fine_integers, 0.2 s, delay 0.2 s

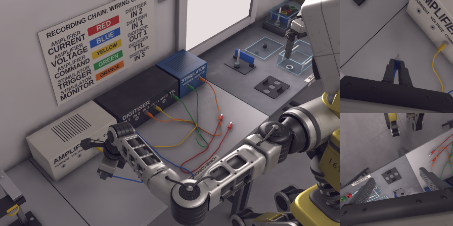R 340 -150 1088, 0 0 -100, 0 100 0, 110. L 326 619 880, 22 26 -94, 76 -65 0, 12. Base. Camera -405 785 1821, 64 -35 -69, -48 -88 0
33958,-15021,108829,2,31413,-2,11000,32578,61936,88048,-26858,-12355,-4734,1160,0,0,0

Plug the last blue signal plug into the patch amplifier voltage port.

33963,-15023,108833,3,31416,-1,11000,38131,63298,86362,-29336,-6852,-5219,0,7,1,-1
